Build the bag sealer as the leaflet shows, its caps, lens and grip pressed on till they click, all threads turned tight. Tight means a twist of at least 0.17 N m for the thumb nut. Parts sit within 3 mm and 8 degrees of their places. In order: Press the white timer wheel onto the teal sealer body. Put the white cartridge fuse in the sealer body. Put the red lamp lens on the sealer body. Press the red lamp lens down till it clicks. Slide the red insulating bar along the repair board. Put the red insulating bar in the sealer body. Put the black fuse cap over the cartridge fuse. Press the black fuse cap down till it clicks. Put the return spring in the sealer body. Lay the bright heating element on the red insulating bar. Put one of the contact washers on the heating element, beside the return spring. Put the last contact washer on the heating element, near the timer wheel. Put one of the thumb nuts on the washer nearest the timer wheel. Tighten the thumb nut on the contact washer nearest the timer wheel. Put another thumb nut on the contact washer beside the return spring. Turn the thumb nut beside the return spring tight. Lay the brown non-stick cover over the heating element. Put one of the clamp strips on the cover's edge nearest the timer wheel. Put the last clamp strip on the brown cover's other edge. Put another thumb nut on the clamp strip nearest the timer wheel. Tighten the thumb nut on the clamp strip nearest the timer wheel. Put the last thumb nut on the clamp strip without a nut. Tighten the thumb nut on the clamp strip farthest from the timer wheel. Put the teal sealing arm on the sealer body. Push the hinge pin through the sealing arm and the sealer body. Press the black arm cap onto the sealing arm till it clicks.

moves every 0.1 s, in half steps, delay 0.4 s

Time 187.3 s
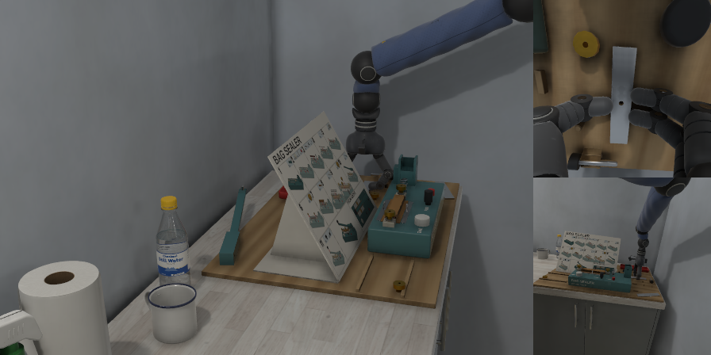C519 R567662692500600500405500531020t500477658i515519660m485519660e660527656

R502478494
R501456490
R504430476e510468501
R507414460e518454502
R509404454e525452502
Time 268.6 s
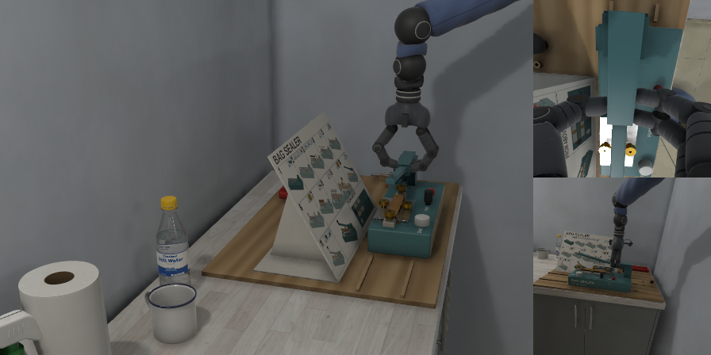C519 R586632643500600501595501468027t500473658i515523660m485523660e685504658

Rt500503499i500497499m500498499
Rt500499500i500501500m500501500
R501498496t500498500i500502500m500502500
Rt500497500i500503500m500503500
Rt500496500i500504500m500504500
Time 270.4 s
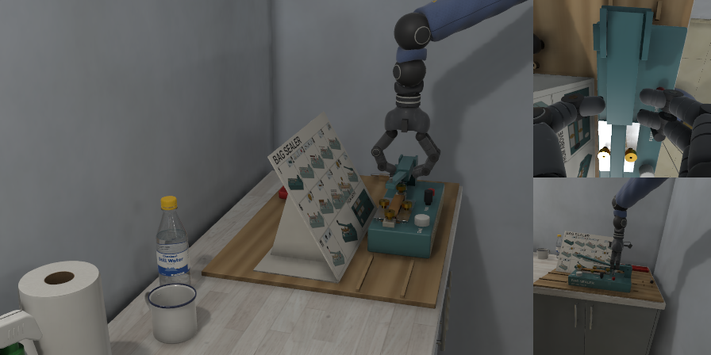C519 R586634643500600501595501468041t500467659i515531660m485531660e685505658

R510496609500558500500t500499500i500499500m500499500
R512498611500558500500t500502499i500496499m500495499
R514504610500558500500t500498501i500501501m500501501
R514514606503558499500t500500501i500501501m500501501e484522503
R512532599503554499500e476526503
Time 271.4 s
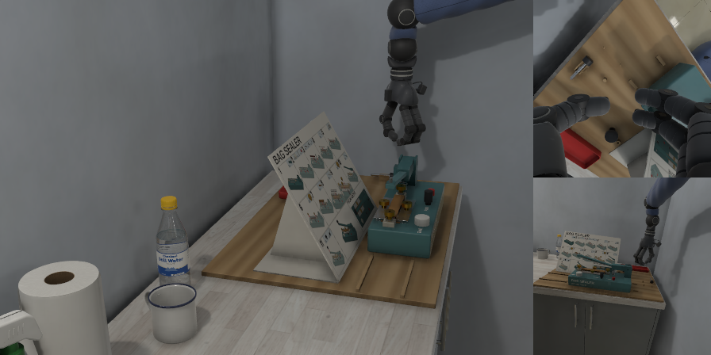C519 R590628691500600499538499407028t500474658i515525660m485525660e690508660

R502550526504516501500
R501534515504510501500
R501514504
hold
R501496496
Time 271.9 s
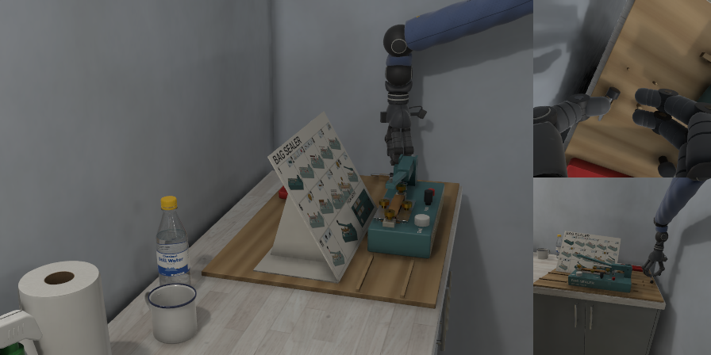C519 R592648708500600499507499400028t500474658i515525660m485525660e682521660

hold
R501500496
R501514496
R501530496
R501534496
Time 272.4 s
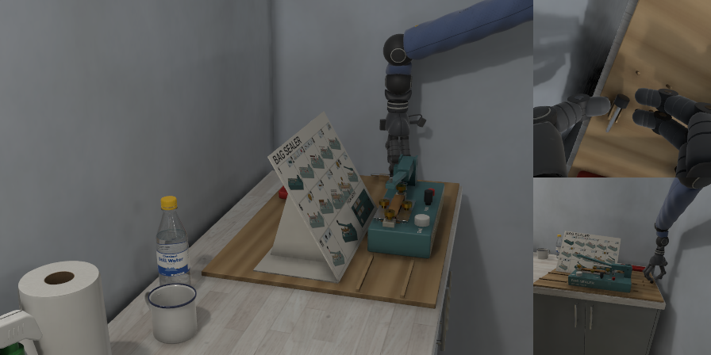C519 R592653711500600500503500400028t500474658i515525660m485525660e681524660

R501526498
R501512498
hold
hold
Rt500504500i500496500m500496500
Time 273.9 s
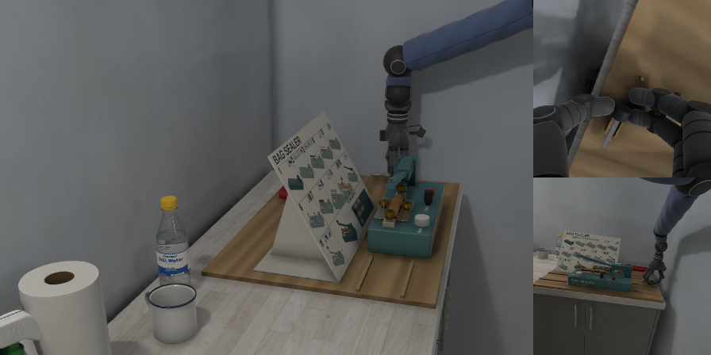C519 R592661711500600500503500400015t500479659i515517660m485518661e680528660

Rt500502500i500501500
Rt500505498i500499499m500497499
Rt500509496i500497497m500494498
Rt500510495i500494496m500492497
hold
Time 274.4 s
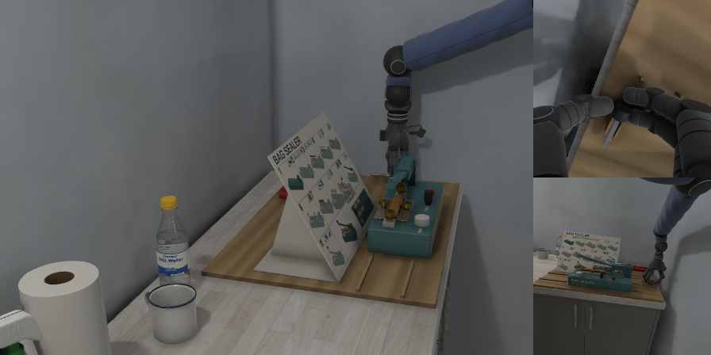C519 R592661711500600500503500400014t500478659i515510660m485519660e680528660

Rt500507497i500495498m500491496
Ri500497500m500490496
Rt500507497
Rt500508497i500499500m500489495
Ri500498500
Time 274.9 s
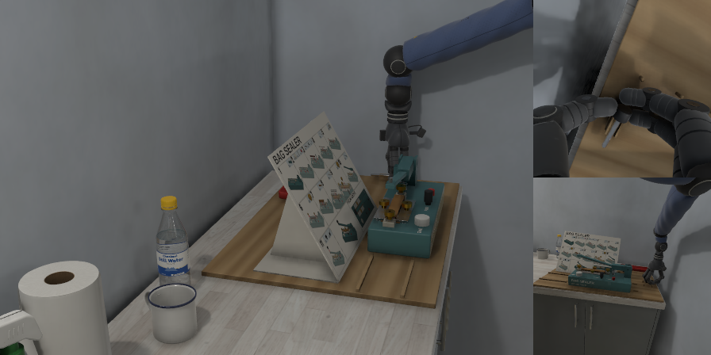C519 R592661711500600500503500400006t500483657i515505656m485519660e680528660

R501494496
R502478494e492490499
R508456494
R530440487t500508497i500499500m500487495
R556436478
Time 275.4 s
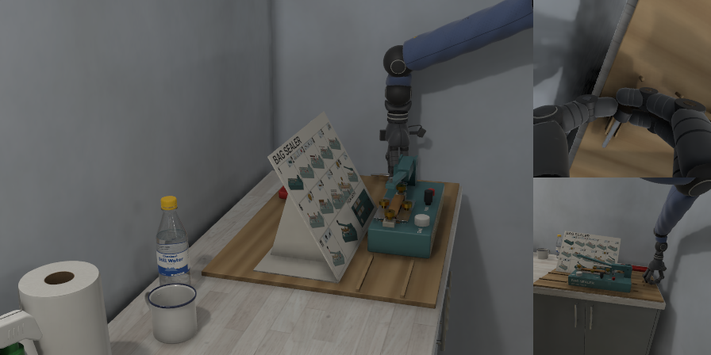C519 R593661711500600500503500400004t500483657i515502656m485518660e680528660

R573428471
R576430466
R573440450
R567450436e582486493
R560468419e577494492
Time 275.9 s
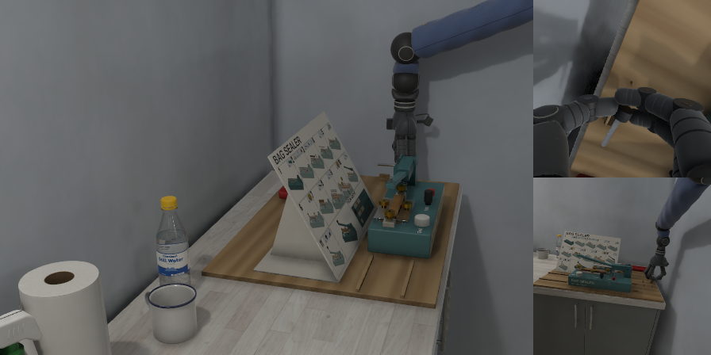C519 R599651708500600501503501400003t500484658i515500656m485519661e690521661

R550480407e566506492
R533488399m500486493e546508494
R518496394e527506496
R500498392e509504499
R486498396e491500501
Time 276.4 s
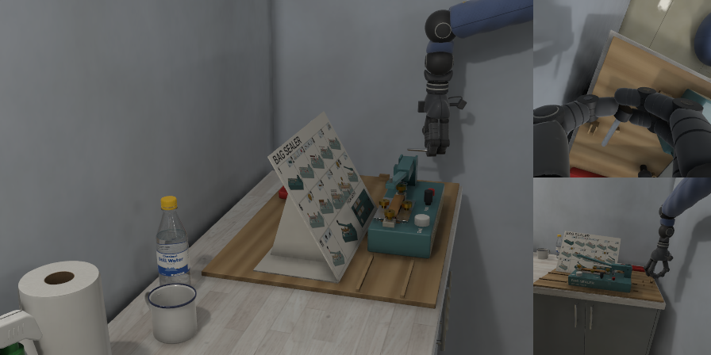C519 R616637697499600501503501400003t500484658i515500656m485519661e717517660

R475500410
R472498425
R478498446
R485496463
R492496480
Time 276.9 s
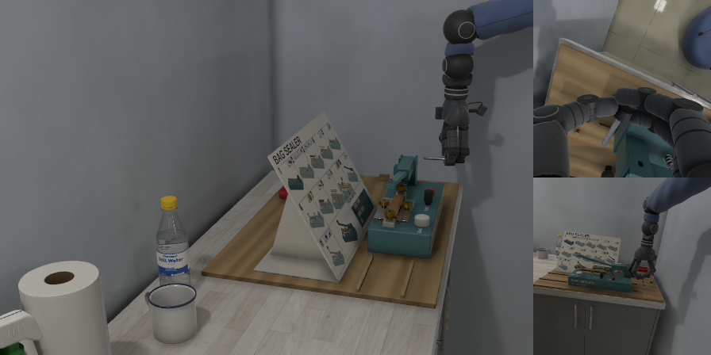C519 R621636667499600501503501400003t500484658i515500656m485519661e725517659

hold
R501498496
hold
hold
Rt500507497m500485492
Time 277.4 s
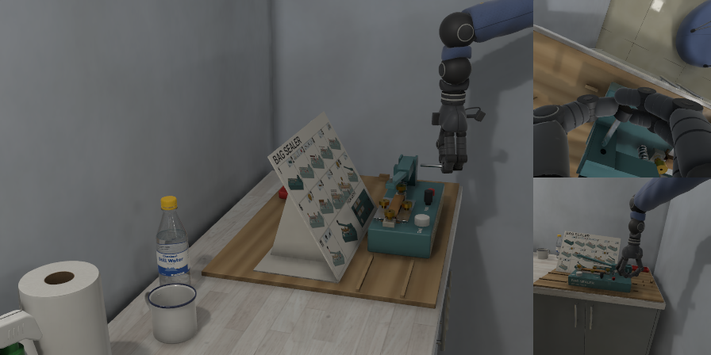C519 R616636655500600500503500400003t500484658i515500656m485519661e719517660

R499496497499498502500
R496496499501496503500
R496496501503494503500
R494496500503494505500
R493496502501496504500
R491496501
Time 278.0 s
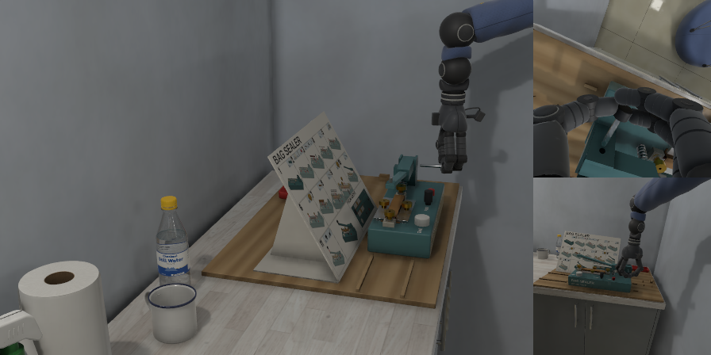C519 R616636655499600500504500400003t500484658i515500656m485519661e719517660

R489498501500498500500
R489498501
R489496501
R489494501
R489496501e489492501
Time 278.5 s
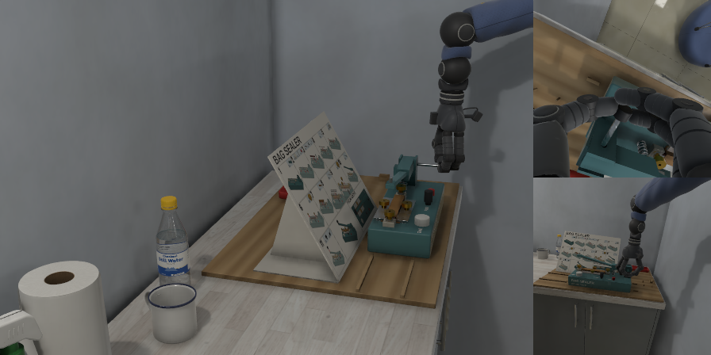C519 R614636656496600501508501400003t500484658i515500656m485519661e720517660

R491496501e489494501
R489496501
R489496501
R490498499
R490496499
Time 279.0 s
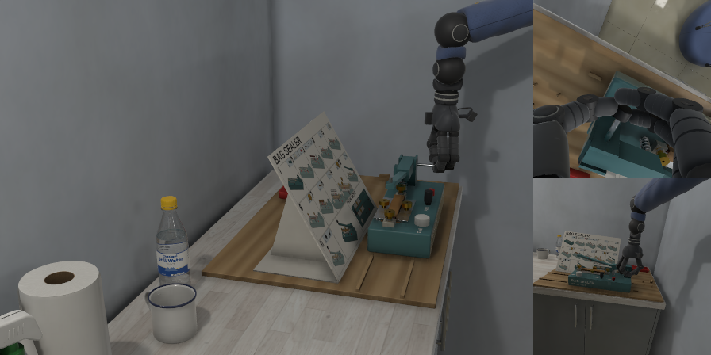C519 R611636657496600501508501400003t500484658i515500656m485519661e716516660

R489496501
R491496501
R491496501
R489496501
R489498501
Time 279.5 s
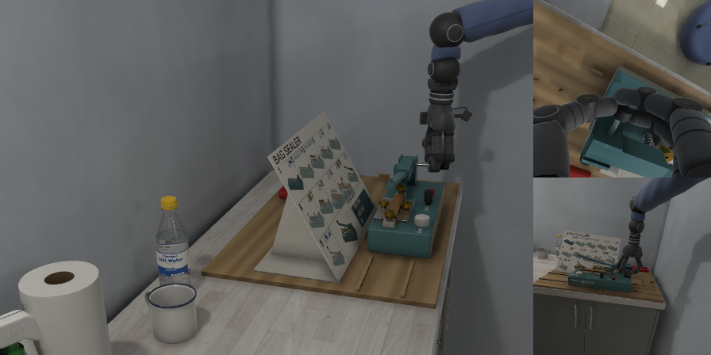C519 R608636657496600501508501400003t500484658i515500656m485519661e713515660

R489498501
R489496501
R489496501
R491496501t500506498m500485491
R494496500
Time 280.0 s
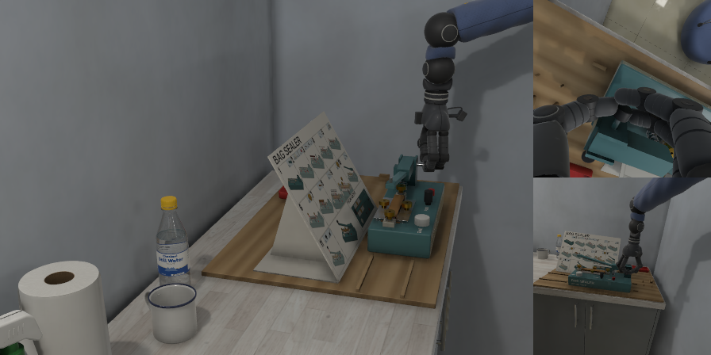C519 R605636659497600501508501400003t500484658i515500656m485519661e710515661

hold
hold
Rm500487493
Rt500503499m500494497
Rt500499500m500500501
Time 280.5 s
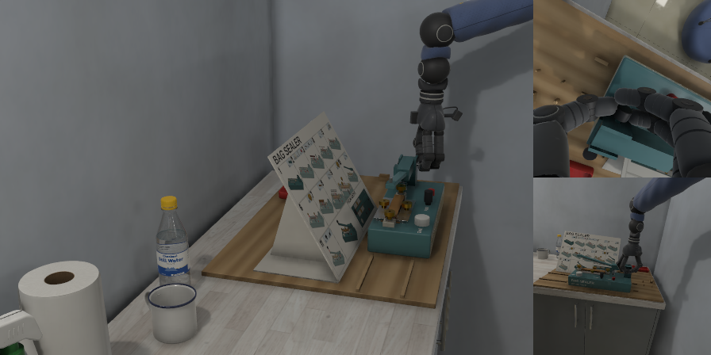C519 R602636660497600501508501400003t500483659i515500656m485518660e708515661

Rt500498500i500502500m500501500
Rt500497499i500504500m500502499
Rt500496499i500505500m500503499
Rt500492499i500516502m500509499
Rt500495500i500518503m500509500
Ri500516503m500504500
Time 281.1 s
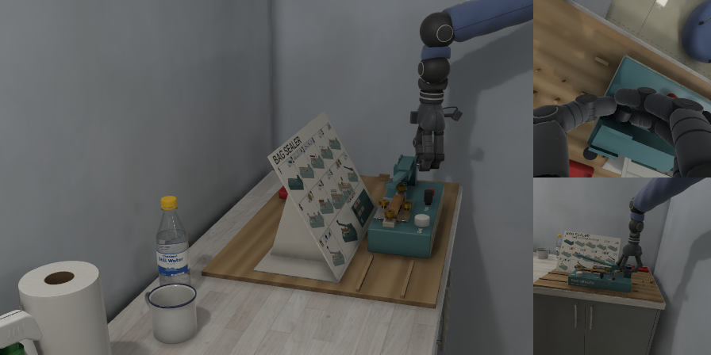C519 R602636660496600501508501400006t500482660i515500656m485520661e708515661

Rm500498500
Rt500501500i500504501m500495500
R511496493
R524498491
R527498501
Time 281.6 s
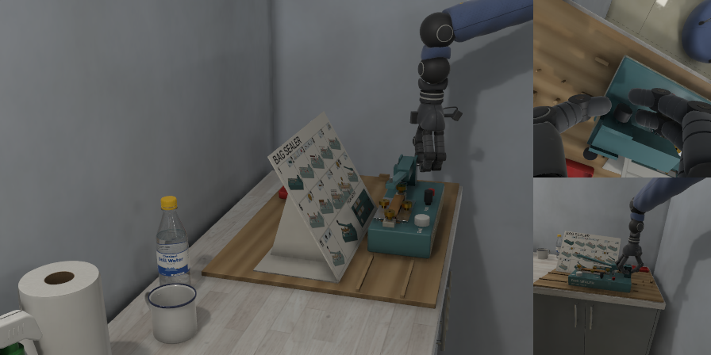C519 R602636660496600501508501400026t500475659i515519659m485528660e708515661

R522496516m500499500
R512496521
R501498517e494498500
R491498510
R488496504
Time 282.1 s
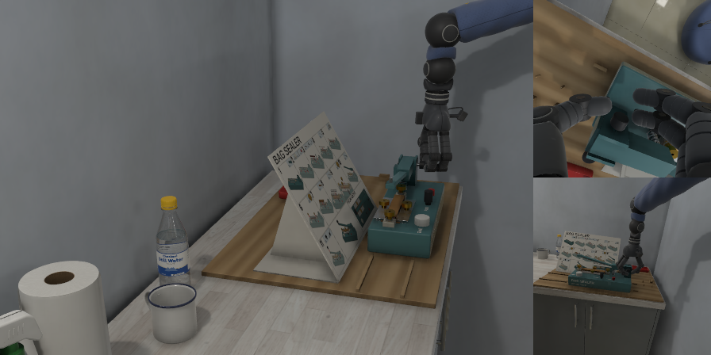C519 R606636659496600501508501400025t500476659i515522660m485524660e712516661

R491496501
R491496501
R494496500
hold
R501496496
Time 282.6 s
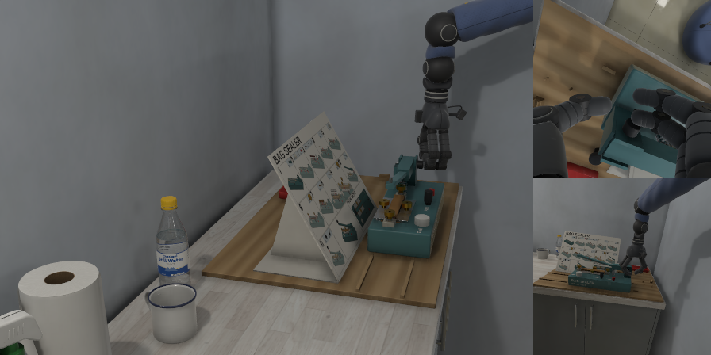C519 R606636664496600501508501400024t500476659i515522660m485523660e712515661

R509496492
R511496493
hold
hold
hold
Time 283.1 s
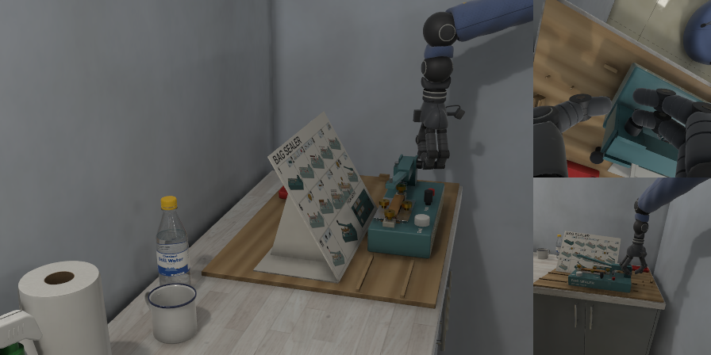C519 R605636664496600501509501400025t500476659i515522660m485524660e711515661

hold
R501478496
R499456496t500496499i500505500m500504500
R484438499500492500500t500490500i500511500m500510500
R465434503501482498500e469468498
R432452509499470497500e427466499
